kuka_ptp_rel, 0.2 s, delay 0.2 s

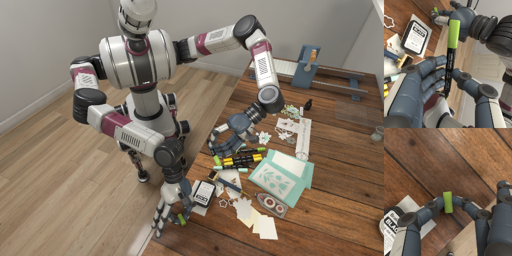R joints 133 0 67 49 88 63 -46, 886 -27 31, 46 -5 -89, 12 -99 12, 7, tips 0 -13 143, 23 85 142, 0 12 146, -23 85 142. L joints 160 32 35 74 8 -60 68, 759 140 170, 5 -80 -59, -29 -58 76, 6, tips 0 14 144, 23 -10 147, 0 -10 147, -23 -10 146. Torso joints 31. Camera 1162 -71 714, -67 22 -71, 34 94 -3

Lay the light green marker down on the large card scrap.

R: PTP_REL {A1 -0.40, A2 -0.10, A3 -0.14, A4 -0.18, A5 -0.19, A6 -0.31, A7 0.10}
R: GRIP(0.0)
L: PTP_REL {A1 -0.07, A2 -0.06, A3 0.02, A4 -0.10, A5 0.02, A6 -0.04, A7 0.00}
L: GRIP(0.0)
